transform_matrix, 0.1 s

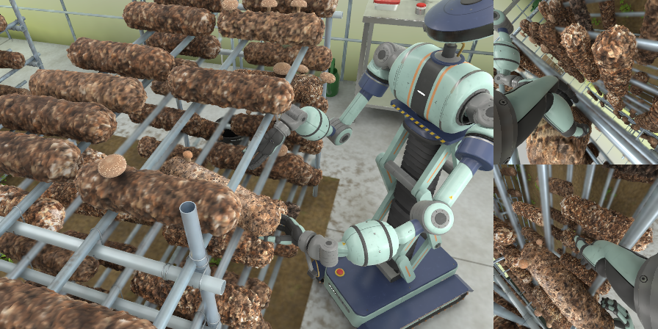R 689 -159 1129, 91 39 15, 25 -23 -94, 0, tips 56 103 75, 21 109 123, 4 100 125, -12 94 122. L 767 90 1041, 84 -54 7, 49 81 33, 52, tips 19 -13 125, 21 -80 125, 4 -80 125, -12 -83 122. Camera 1104 816 2036, -28 -69 -67, -90 43 -6
right matrix: 0.336 0.253 0.907 0.689 -0.890 -0.230 0.394 -0.159 0.309 -0.940 0.148 1.129; gripper: 0.000; thumb: 0.056 0.103 0.075; index: 0.021 0.109 0.123; middle: 0.004 0.100 0.125; ring: -0.012 0.094 0.122
left matrix: 0.237 0.491 0.838 0.767 0.237 0.807 -0.540 0.090 -0.942 0.327 0.075 1.041; gripper: 0.052; thumb: 0.019 -0.013 0.125; index: 0.021 -0.080 0.125; middle: 0.004 -0.080 0.125; ring: -0.012 -0.083 0.122

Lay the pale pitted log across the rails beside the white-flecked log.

right matrix: 0.353 0.226 0.908 0.706 -0.884 -0.237 0.403 -0.153 0.306 -0.945 0.116 1.123; ring: -0.012 0.093 0.122
left matrix: 0.246 0.505 0.827 0.758 0.226 0.800 -0.556 0.082 -0.942 0.324 0.083 1.064; gripper: 0.051; thumb: 0.014 -0.014 0.125; ring: -0.013 -0.081 0.122
